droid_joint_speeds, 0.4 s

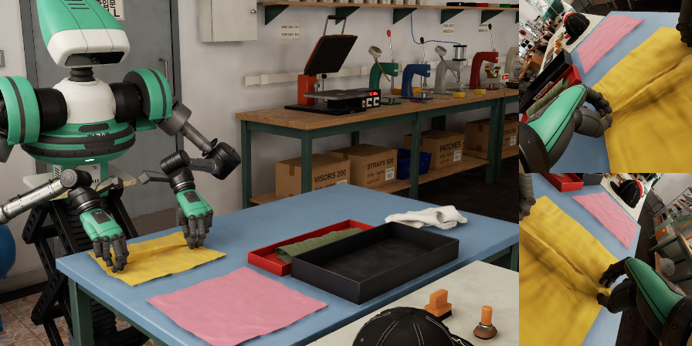R joints 13 32 -27 129 13 -83 34, 433 -131 15, 0 2 -100, 99 11 1, 17, tips 15 32 124, 24 64 125, 6 64 125, -10 40 65, -22 39 58. L joints 33 41 -51 127 17 -83 56, 433 92 14, 1 -1 -100, -100 9 -1, 3, tips 16 -41 121, 23 -59 124, 6 -59 124, -9 -40 61, -21 -40 55. Torso joints 247. Base. Camera 1678 -725 555, -74 63 -23, 65 76 -1

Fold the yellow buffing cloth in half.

[0.00, 0.00, 0.00, 0.00, 0.00, 0.00, 0.00, 0.78, 0.000, 0.004, -0.002, -0.001, -0.006, -0.001, 0.000, -0.004, -0.001, 0.000, -0.001, 0.003, 0.002, 0.000, 0.002, -0.01, 0.01, 0.00, 0.00, -0.01, 0.01, 0.00, 0.93, -0.004, 0.018, 0.006, 0.001, -0.004, 0.003, 0.000, -0.007, 0.003, -0.002, 0.000, -0.004, 0.000, -0.002, -0.004, 0.000, 0.000, 0.000, 0.000]
